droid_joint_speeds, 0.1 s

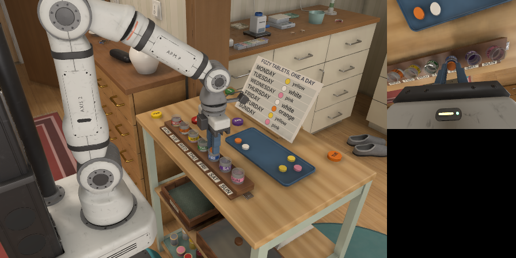R joints 16 -5 131 0 53 -6, 372 -92 64, 0 0 -100, -17 -98 0, 22. Torso joints 319. Base. Camera -87 -713 627, 45 71 -54, 84 -54 -2

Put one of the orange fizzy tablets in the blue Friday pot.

[0.00, 0.00, 0.00, 0.00, 0.00, 0.00, 0.66, 0.000, 0.000, 0.000, 0.00]
